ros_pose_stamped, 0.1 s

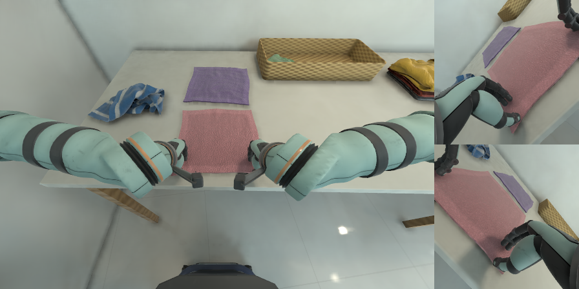R 458 -96 26, 1 0 -100, 100 4 1, 25, tips 12 21 104, 17 58 105, 4 58 105. L 459 93 27, 0 0 -100, -100 3 0, 25, tips 13 -21 105, 18 -58 105, 3 -58 105. Base. Head 0 34. Camera 258 0 397, 58 0 -81, 0 -100 0
right_pose: {position: {x: 0.4576, y: -0.0965, z: 0.0261}, orientation: {x: 0.692, y: 0.721, z: 0.002, w: 0.002}}
right_gripper: {position: 0.0247}
right_thumb: {thumb_x: 0.0123, thumb_y: 0.0207, thumb_z: 0.1043}
right_index: {index_x: 0.0174, index_y: 0.0580, index_z: 0.1054}
right_middle: {middle_x: 0.0039, middle_y: 0.0580, middle_z: 0.1048}
left_pose: {position: {x: 0.4593, y: 0.0932, z: 0.0267}, orientation: {x: -0.696, y: 0.718, z: 0.002, w: 0.001}}
left_gripper: {position: 0.0246}
left_thumb: {thumb_x: 0.0128, thumb_y: -0.0208, thumb_z: 0.1047}
left_index: {index_x: 0.0177, index_y: -0.0576, index_z: 0.1051}
left_middle: {middle_x: 0.0032, middle_y: -0.0584, middle_z: 0.1052}
base: {forward: 0.0000, left: 0.0000, turn_left: 0.000}
head: {pan: -0.001, tilt: 0.600}

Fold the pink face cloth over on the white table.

right_pose: {position: {x: 0.4568, y: -0.0967, z: 0.0195}, orientation: {x: 0.692, y: 0.721, z: 0.002, w: 0.001}}
right_gripper: {position: 0.0248}
right_thumb: {thumb_x: 0.0123, thumb_y: 0.0204, thumb_z: 0.1043}
right_index: {index_x: 0.0174, index_y: 0.0582, index_z: 0.1054}
right_middle: {middle_x: 0.0039, middle_y: 0.0581, middle_z: 0.1048}
left_pose: {position: {x: 0.4586, y: 0.0933, z: 0.0201}, orientation: {x: -0.696, y: 0.718, z: 0.002, w: 0.001}}
left_gripper: {position: 0.0250}
left_thumb: {thumb_x: 0.0129, thumb_y: -0.0202, thumb_z: 0.1039}
left_middle: {middle_x: 0.0033, middle_y: -0.0586, middle_z: 0.1052}
base: {forward: -0.0001, left: 0.0002, turn_left: 0.000}
head: {pan: -0.001, tilt: 0.601}
